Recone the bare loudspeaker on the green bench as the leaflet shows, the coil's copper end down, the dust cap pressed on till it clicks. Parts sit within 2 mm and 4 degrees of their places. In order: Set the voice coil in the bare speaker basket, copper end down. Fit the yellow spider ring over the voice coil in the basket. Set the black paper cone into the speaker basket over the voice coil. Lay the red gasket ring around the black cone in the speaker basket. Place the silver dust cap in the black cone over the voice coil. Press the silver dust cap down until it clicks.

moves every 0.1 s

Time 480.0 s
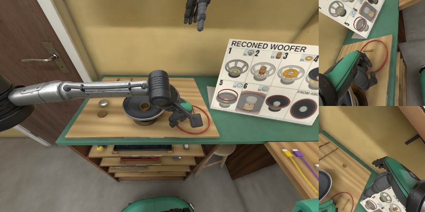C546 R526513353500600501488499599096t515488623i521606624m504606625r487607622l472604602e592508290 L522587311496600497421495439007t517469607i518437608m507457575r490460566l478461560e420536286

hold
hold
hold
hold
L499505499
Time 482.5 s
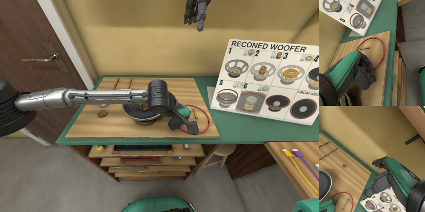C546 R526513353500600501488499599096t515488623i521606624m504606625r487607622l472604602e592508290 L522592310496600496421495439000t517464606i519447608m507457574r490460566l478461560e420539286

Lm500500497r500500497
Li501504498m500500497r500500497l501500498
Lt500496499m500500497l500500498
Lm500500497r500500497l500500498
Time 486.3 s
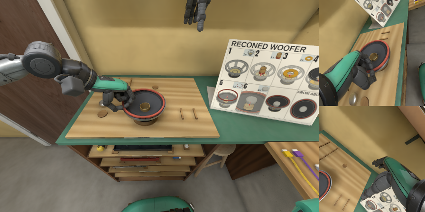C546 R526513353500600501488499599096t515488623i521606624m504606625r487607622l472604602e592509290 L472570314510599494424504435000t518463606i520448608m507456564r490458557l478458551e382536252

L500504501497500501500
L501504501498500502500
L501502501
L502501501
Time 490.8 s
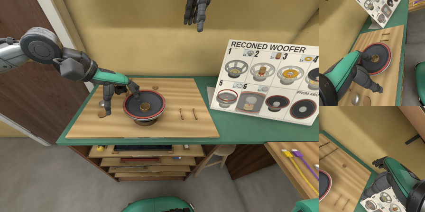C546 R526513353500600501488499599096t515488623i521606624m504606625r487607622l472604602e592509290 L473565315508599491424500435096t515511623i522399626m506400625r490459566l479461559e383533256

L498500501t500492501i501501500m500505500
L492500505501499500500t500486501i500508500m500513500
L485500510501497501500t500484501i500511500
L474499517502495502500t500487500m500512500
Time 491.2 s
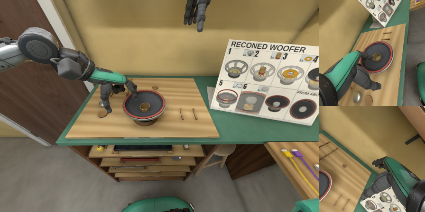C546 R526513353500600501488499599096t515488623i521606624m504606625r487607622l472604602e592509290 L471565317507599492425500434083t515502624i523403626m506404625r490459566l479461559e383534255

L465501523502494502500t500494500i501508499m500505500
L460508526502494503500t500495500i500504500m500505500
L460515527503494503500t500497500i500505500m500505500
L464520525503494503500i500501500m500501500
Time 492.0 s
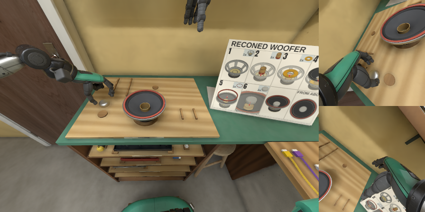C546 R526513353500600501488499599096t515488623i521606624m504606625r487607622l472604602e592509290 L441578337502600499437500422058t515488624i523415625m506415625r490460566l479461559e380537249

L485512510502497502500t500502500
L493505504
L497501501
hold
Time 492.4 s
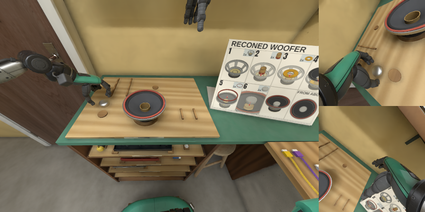C546 R526513353500600501488499599096t515488623i521606624m504606625r487607622l472604602e592509290 L437581340500600500439500421059t515490624i523416625m506416625r490459566l478461560e380537249

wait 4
L501499499
hold
hold
hold
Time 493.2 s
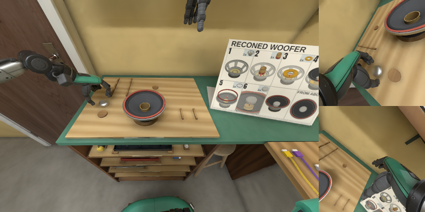C546 R526513353500600501488499599096t515488623i521606624m504606625r487607622l472604602e592509290 L437581340500600500439500420059t515490624i523416625m506416625r490459566l478461560e380537249

L501503502499500499500
L502507504
L502511503
L501512502
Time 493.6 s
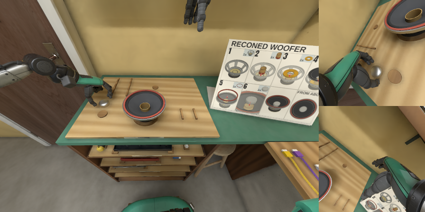C546 R526513353500600501488499599096t515488623i521606624m504606625r487607622l472604602e592509290 L437584341501600499439500420059t515490624i523416625m506416625r490459566l478461560e380538250

L501512500
L500510500
L500506500
hold
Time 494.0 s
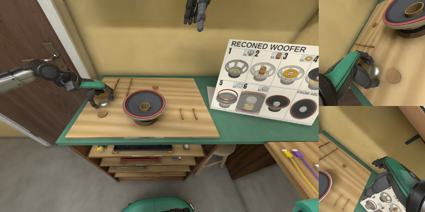C546 R526513353500600501488499599096t515488623i521606624m504606625r487607622l472604602e592509290 L438588341501600499439500420059t515490624i523416625m506416625r490459566l478461560e381540250

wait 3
Lt500495500i500505500m500505500
hold
Lt500495500i500505500m500505500
Lt500496500i500505500m500505500
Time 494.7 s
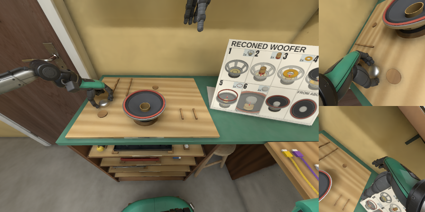C546 R526513353500600501488499599096t515488623i521606624m504606625r487607622l472604602e592509290 L438588341501600499439500420050t515485624i523421625m506421625r490459566l478461560e381540250

Lt500496500i500505500m500505500
Lt500496500i500505500m500505500
Lt500501500i500505500m500505500
Lt500499500i500501500m501500500
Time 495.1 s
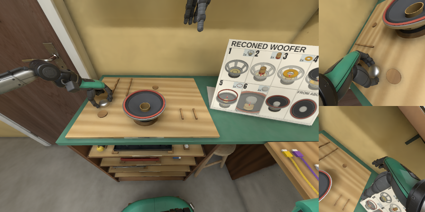C546 R526513353500600501488499599096t515488623i521606624m504606625r487607622l472604602e592509290 L438588341501600499439500420043t515485624i524426626m506426625r490459566l478461560e381540250

Lt500494499i500502499m500501499r500500499l500500499
Lt501487498i500503499m500502499r500500497l501500497
Lt501485498i499505499m500505499
Lt501487498i499506499r500500497
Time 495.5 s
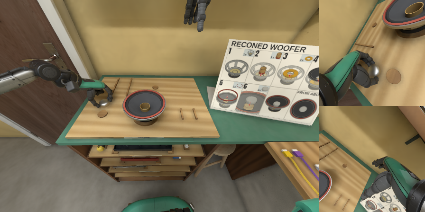C546 R526513353500600501488499599096t515488623i521606624m504606625r487607622l472604602e592509290 L438588341501600499439500420041t515481624i524425625m506425625r490460563l479461557e381540250

Li499508499m500507498r500500497l501500497
hold
Lr500500497
Li499507499r500500497l500500498
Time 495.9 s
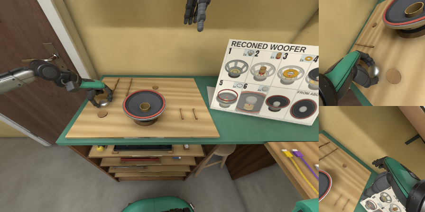C546 R526513353500600501488499599096t515488623i521606624m504606625r487607622l472604602e592509290 L438588341501600499439500420041t515482624i524426625m506426625r491460560l480461555e381540250

hold
Lm500506499r499499497l500499498
hold
L501495499
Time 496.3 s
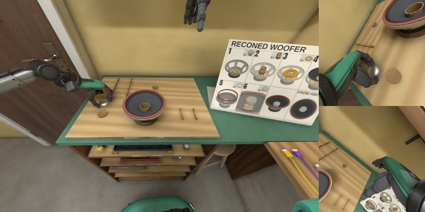C546 R526513353500600501488499599096t515488623i521606624m504606625r487607622l472604602e592509290 L438588341501600499439500420041t515482624i524426625m506426625r490459557l479460552e381540250

L502487499r500499499l500499499
L510479497
L525472492
L537468488500501500500t502488498r500499499l500499499
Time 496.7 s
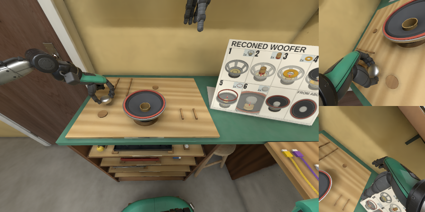C546 R526513353500600501488499599096t515488623i521606624m504606625r487607622l472604602e592509290 L444579339501600500439500421041t515482624i524426625m506426625r490458557l479459552e381538251

L543466487e507487514
L545467486500501500500e510486518
L546470485e512486519
L548479484500501500500
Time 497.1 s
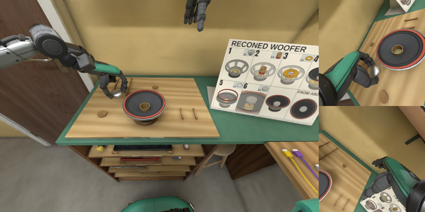C546 R526513353500600501488499599096t515488623i521606624m504606625r487607622l472604602e592509290 L461567334501600500438500421041t516482624i524426625m506426625r490458556l478458551e385533258

L552490484500501500500
L553502483
L550509484500501500500
L539514488
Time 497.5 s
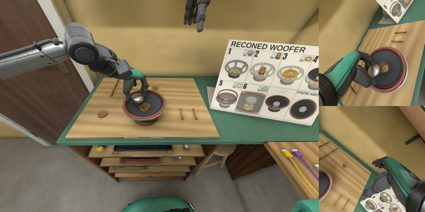C546 R526513353500600501488499599096t515488623i521606624m504606625r487607622l472604602e592509290 L482567327500600499437500422041t516482624i524426625m506426625r490458556l478458551e393532268

L525515492e510501511
L512511496
L504505498
hold
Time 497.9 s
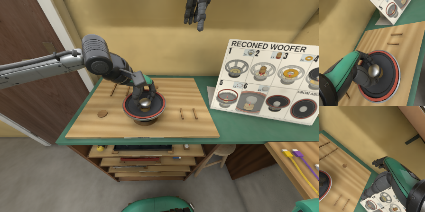C546 R526513353500600501488499599096t515488623i521606624m504606625r487607622l472604602e592509290 L489571325501600499437500422041t516482624i524426625m506426625r490458556l478458551e396532271

hold
Lt500487498
hold
hold
hold
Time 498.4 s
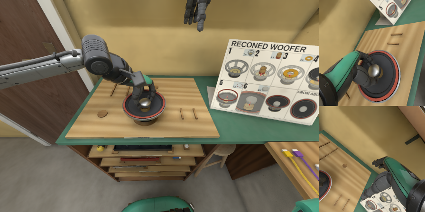C546 R526513353500600501488499599096t515488623i521606624m504606625r487607622l472604602e592509290 L489571325501600499437500422041t515482624i524426625m506426625r490458556l478458551e396532271

L500501501498500502500
L501503502495500505500
L502504502493500506500
L502504502493500505500
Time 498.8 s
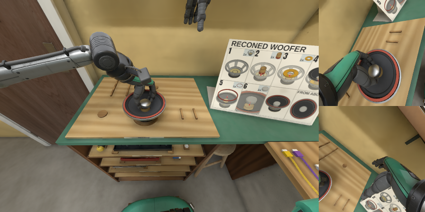C546 R526513353500600501488499599096t515488623i521606624m504606625r487607622l472604602e592509290 L489572325495600492437490423041t515482624i524426625m506426625r490458556l478458551e399531274

L501504501495500504500
L500504500
L499502498
L498501498
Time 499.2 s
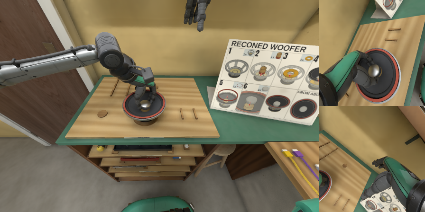C546 R526513353500600501488499599096t515488623i521606624m504606625r487607622l472604602e592509290 L489574325492599489438486423041t515482624i524426625m506426625r490458556l478458551e401531276

L498500498
L499500498501500499500
L499501498505500496500
L498502498509500493500
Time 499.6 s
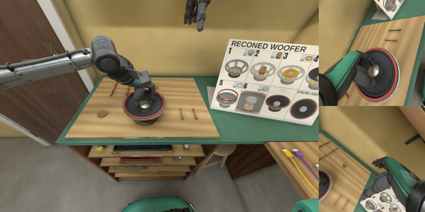C546 R526513353500600501488499599096t515488623i521606624m504606625r487607622l472604602e591509289 L488574325495600494437492422041t515482624i524426625m506426625r490458556l478458551e399532274

L498501498507500494500
hold
hold
hold
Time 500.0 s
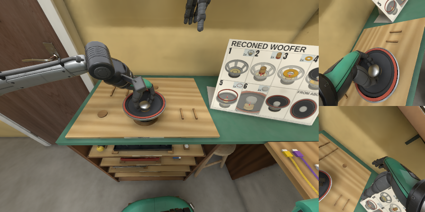C546 R526513353500600501488499599096t515488623i521606624m504606625r487607622l472604602e592509290 L488574325499600498437498422041t515482624i524426625m506426625r490458556l478458551e396533271

L500500500
hold
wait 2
Lt501491499i500505499m500505499
Lt500497500i500502500m500502500
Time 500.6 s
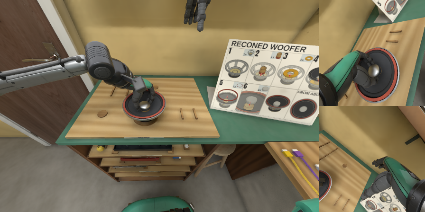C546 R526513353500600501488499599096t515488623i521606624m504606625r487607622l472604602e592509290 L488574325499600498437498422041t515482624i524426625m506426625r490458556l478458551e396533271

Lt500501500i500499500m500499500
Lt500501500i500498500m500498500
Lt500501500i500498500m500498500
Lt500502500i500497500m500498500
Lt500503500m500497500
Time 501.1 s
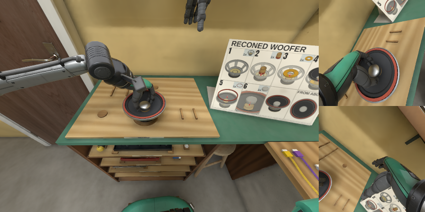C546 R526513353500600501488499599096t515488623i521606624m504606625r487607622l472604602e592509290 L488574325499600498437498422045t515484624i524423625m506424625r490458556l478458551e396533271

Lt500504500m500498500
Lt500503500
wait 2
L500497499t500503500i500499500
L500493499501500500500
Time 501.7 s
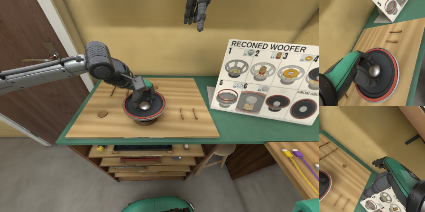C546 R526513353500600501488499599096t515488623i521606624m504606625r487607622l472604602e592509290 L488574324499600498437498422049t515486624i524422625m506422625r490458556l478458551e396533271

L500491500502500500500t500501500m500499500r500500501l500500501
L500491500t500499500r500500503l500502504
L500494500501500500500t500498500r500501504l500501503
Lr500502507l501502505
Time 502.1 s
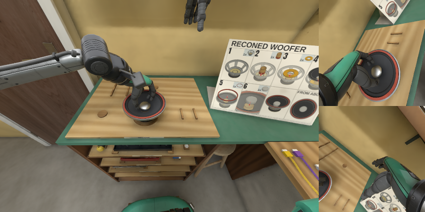C546 R526513353500600501488499599096t515488623i521606624m504606625r487607622l472604602e592509290 L488571325499600500437499422051t515487624i524421625m506421625r490458559l478460554e396532271

Ll500500503
Lr500500504l500500503
Lr500500502l500500502
Lr500500502
hold
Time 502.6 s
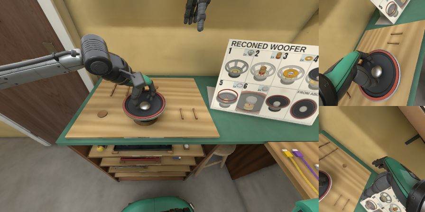C546 R526513353500600501488499599096t515488623i521606624m504606625r487607622l472604602e592509290 L488571325499600500437500422050t515486624i524421625m506421625r490460565l478460558e396532271

Ll501500501
Lt500497500i500503500m500503500l501501502
Lt500491500i500508500m500509500
Lt500488500i500512500m500512500
Lt500499500i500501500m500501500
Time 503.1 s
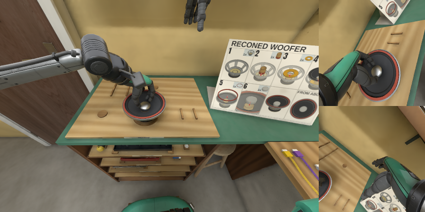C546 R526513353500600501488499599096t515488623i521606624m504606625r487607622l472604602e592509290 L488571325499600500437500422032t515477624i524430625m506430625r490460566l479461560e396532271

Lt500495499i499502499m500502499r500500499l500500499
Lt500499500i500503500m500503500r499500500l500499500
Lt500497500i500505500
Lt500497500r500500501
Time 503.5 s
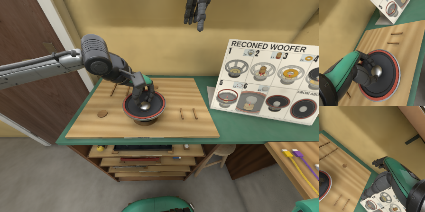C546 R526513353500600501488499599096t515488623i521606624m504606625r487607622l472604602e592509290 L488571325499600500437500422027t515476624i524433625m506433625r490460566l479460560e396532271

Lt500498500
Lt500493499i499503500m500503499r500500499l500500499
Lt500501500i499500500m500501500r500500499l500501500
Lt500497499i500502499m500502499l500500499
Lt500501501i500499500m500499500r500500501l501500500
L500502499
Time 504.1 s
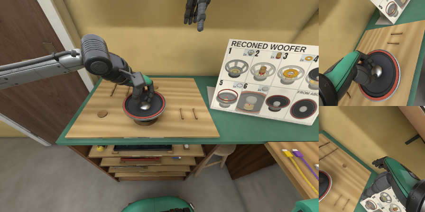C546 R526513353500600501488499599096t515488623i521606624m504606625r487607622l472604602e592509290 L488571325499600500437500422022t515472624i523435625m506435625r490460565l478461559e396532271

L500505500
L500506500
L500506500
L500507499m500499501
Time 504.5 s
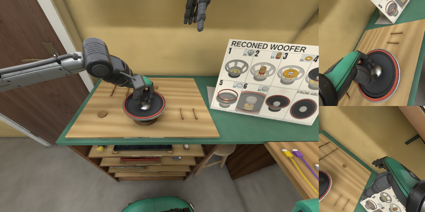C546 R526513353500600501488499599096t515488623i521606624m504606625r487607622l472604602e592509290 L488572325500600500437500422024t515473625i523434625m506434624r490460566l479461559e396533271

L499509499
L499510499
L500512499
L500500500m500499502
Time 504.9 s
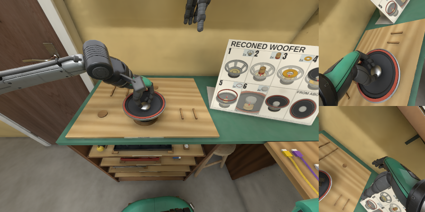C546 R526513353500600501488499599096t515488623i521606624m504606625r487607622l472604602e592509290 L488573325500600502437501422024t515473625i523434625m506434624r490460566l479461559e395534271

hold
Lt500499499m500499502
hold
hold
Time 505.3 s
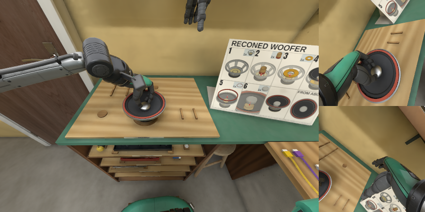C546 R526513353500600501488499599096t515488623i521606624m504606625r487607622l472604602e592509289 L488572325500600500437500422025t515473624i523434625m506434626r490460566l479461559e396533271

Lm500499501
L499498499t500506500i500495500m500493500
L500490499t500512501i500489500m500485500
L500478498t500516501i500484500m500480499
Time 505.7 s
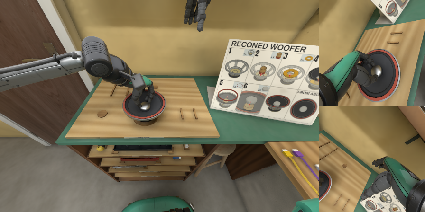C546 R526513353500600501488499599096t515488623i521606624m504606625r487607622l472604602e592509290 L488572325499600500437500422029t515475624i523431625m506430626r490460566l479461559e396533271

L499468496t500516500i500484500
L496463490t500511500m500493499
L493461482
L491460475e491480488
